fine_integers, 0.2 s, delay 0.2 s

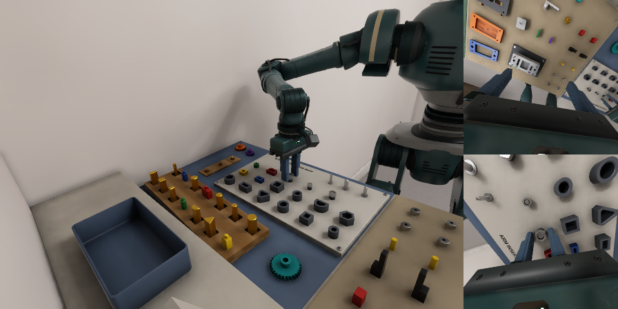R 364 -348 35, 0 0 -100, 94 -34 0, 29. L 524 98 270, 0 0 -100, 0 -100 0, 110. Base. Camera 959 -111 420, -72 -53 -44, -56 83 -8
36407,-34785,3468,-25680,-18094,-89,2909,52351,9796,27046,31414,1,9,11000,0,0,0

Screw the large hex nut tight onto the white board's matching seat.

36374,-34776,3473,-23352,-21095,-204,2909,52339,9797,27058,31414,0,13,11000,-20,0,-1
